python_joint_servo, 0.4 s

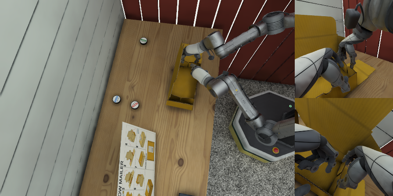R joints 52 8 -53 70 22 -64 49, 731 86 90, -2 8 -100, 96 28 1, 59, tips 13 15 134, 25 91 136, 6 89 135, -11 91 131. L joints 15 15 -17 106 27 -54 30, 659 119 106, 19 -55 -81, -97 5 -25, 20, tips 16 -26 122, 17 -76 124, 7 -47 80, -11 -43 71. Torso joints 782. Base. Camera 570 771 1388, 21 -27 -94, -89 -44 -7
right.servo_j([0.908, 0.132, -0.924, 1.214, 0.391, -1.108, 0.849])
right.gripper.move(0.059)
right.move_thumb(0.013, 0.015, 0.134)
right.move_index(0.025, 0.091, 0.136)
right.move_middle(0.006, 0.089, 0.135)
right.move_ring(-0.011, 0.091, 0.131)
left.servo_j([0.255, 0.260, -0.294, 1.842, 0.477, -0.938, 0.521])
left.gripper.move(0.020)
left.move_thumb(0.016, -0.026, 0.122)
left.move_index(0.017, -0.076, 0.124)
left.move_middle(0.007, -0.047, 0.080)
left.move_ring(-0.011, -0.043, 0.071)
torso.move(0.782)
base.move(0.000, 0.000, 0.000)

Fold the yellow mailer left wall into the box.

right.servo_j([0.896, 0.128, -0.931, 1.198, 0.381, -1.088, 0.853])
right.gripper.move(0.076)
right.move_thumb(0.011, 0.002, 0.134)
right.move_index(0.025, 0.090, 0.136)
right.move_middle(0.006, 0.099, 0.136)
left.servo_j([0.332, 0.375, -0.266, 1.892, 0.399, -1.117, 0.546])
left.gripper.move(0.022)
left.move_thumb(0.015, -0.024, 0.122)
left.move_index(0.017, -0.077, 0.124)
